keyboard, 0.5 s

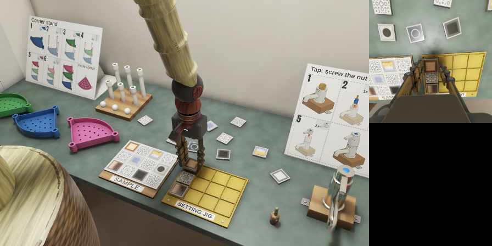R -19 725 683, 0 100 0, 89 0 -46, 43. Camera 773, -4 64 77, 100 6 0

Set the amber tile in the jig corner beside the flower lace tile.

> d1 f9 s1 q1 x5
